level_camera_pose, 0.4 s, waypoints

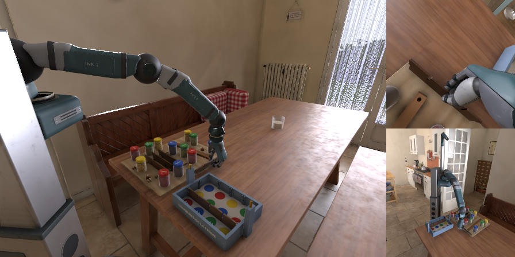R 84 523 829, -42 80 43, 55 60 -58, 7, tips 15 36 125, 24 57 126, 7 59 125. Base. Camera 1303, -1 39 92, 100 2 0
R521631457458580543555560442007t500500500i500500500m500500500 B500500500

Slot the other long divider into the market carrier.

R521631457458580543555560442000t500505499i500494500m500496500
